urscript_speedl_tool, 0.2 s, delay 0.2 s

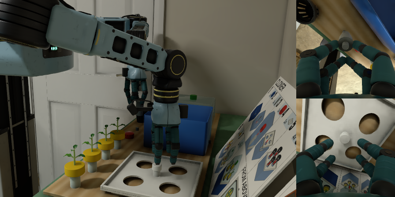R 46 278 614, 0 100 0, -7 0 100, 43, tips 19 -30 131, 19 29 131, -19 29 131, -19 -29 131. L -42 230 964, 1 100 0, 45 -1 -89, 22, tips 19 19 131, 19 -19 131, -19 -5 130, -19 5 130. Base. Camera 1219, 1 22 97, 100 -3 0

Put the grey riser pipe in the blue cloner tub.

speedl(in_tool([0.000, 0.000, 0.000, 0.00, 0.00, 0.00]), a=5) # right
rq_move(156) # right
set_thumb([0.000, 0.000, 0.000]) # right
set_index([0.000, 0.000, 0.000]) # right
set_middle([0.000, 0.000, 0.000]) # right
set_ring([0.000, 0.000, 0.000]) # right
speedl(in_tool([0.024, 0.120, -0.052, -0.01, 0.00, -1.75]), a=5) # left
rq_move(238) # left
set_thumb([0.000, 0.000, 0.000]) # left
set_index([0.000, 0.000, 0.000]) # left
set_middle([0.000, 0.000, 0.000]) # left
set_ring([0.000, 0.000, 0.000]) # left
set_base([0.000, 0.000, 0.00])
